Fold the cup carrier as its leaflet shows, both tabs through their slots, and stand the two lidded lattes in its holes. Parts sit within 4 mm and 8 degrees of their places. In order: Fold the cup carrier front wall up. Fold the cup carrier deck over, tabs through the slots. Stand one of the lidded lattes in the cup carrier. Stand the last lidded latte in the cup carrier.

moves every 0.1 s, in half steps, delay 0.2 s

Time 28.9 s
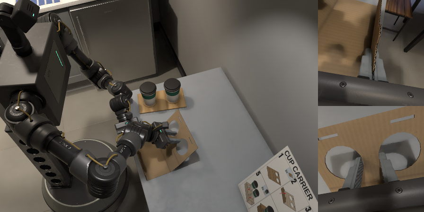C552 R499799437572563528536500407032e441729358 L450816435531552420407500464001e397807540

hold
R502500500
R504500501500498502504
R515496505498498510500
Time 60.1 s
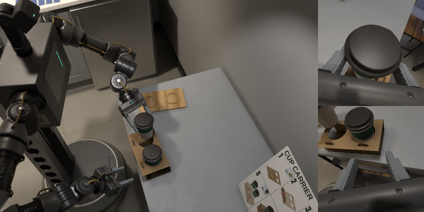C552 R449789389563558552563500423055e361721317 L466778438551553432420500440076e436774540

hold
hold
hold
L500510500
L500524498
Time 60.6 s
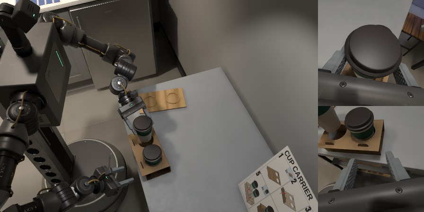C552 R449788389563558552563500423055e361721317 L465780436549553431419500442076e435776540

L500540500498500498500
L498552502
L498556502
L498554500
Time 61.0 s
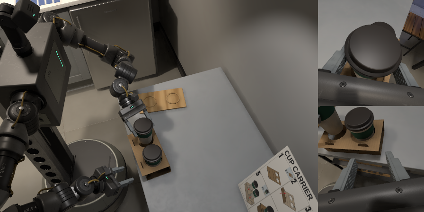C552 R449789389563558552563500423055e361721317 L466785436549553431419500442076e432779541

L500548502500500500500
L500536502
L500524502
L500518502500500500510
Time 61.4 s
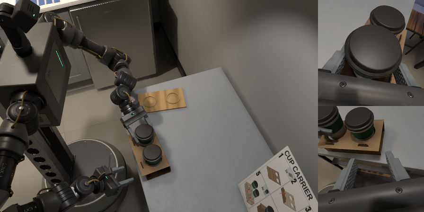C552 R449789389563558552563500423055e361721317 L465796436549553431419500442076e427786546

L498508500
L498502500
hold
hold
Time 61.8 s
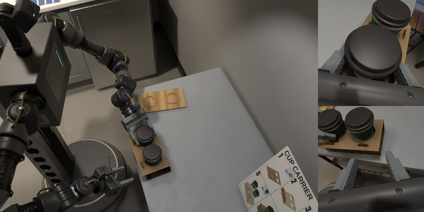C552 R449788389563558552563500423055e361721317 L466800436549553431419500442085e425787547

hold
L489490514
L480480527
L474472537
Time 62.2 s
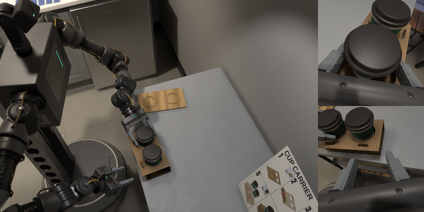C552 R449789389563558552563500423055e361721317 L465801436549553431419500442086e425787547

L470466545
L462460555502504502500
L456456564504510503500
L459462571509520504500
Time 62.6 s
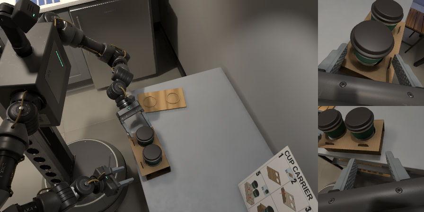C552 R449788389563558552563500423055e361721317 L459794444549553431418500442086e425786552

L463472570513528507500
L472482557512526509500
L481488541511518506500
L489492522507510504500
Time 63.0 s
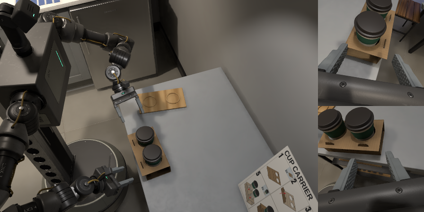C552 R449788389563558552563500423055e361721317 L451787457539557428412501453086e433775563

hold
L498500500500502502500
hold
hold
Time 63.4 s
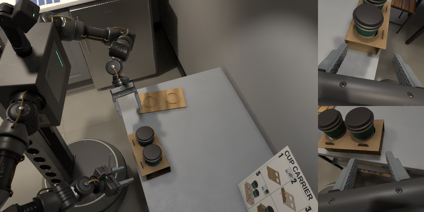C552 R449788389563558552563500423055e361721317 L449785463531562428408500461086e436768568

L500500500
hold
hold
hold
